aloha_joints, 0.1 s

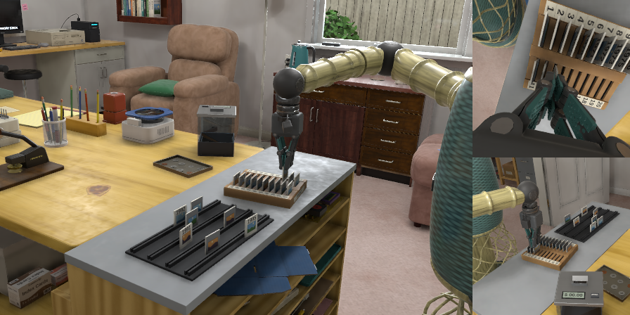R joints 104 46 79 120 100 85 -22, 614 -125 85, -4 0 -100, 100 9 -4, 2. Torso joints 483. Camera 123 1116 550, 44 -84 -32, -88 -48 3
[1.810, 0.803, 1.386, 2.100, 1.742, 1.491, -0.388, 0.02, 0.483]

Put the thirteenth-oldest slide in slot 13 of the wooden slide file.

[1.793, 0.807, 1.372, 2.106, 1.716, 1.465, -0.385, 0.00, 0.483]
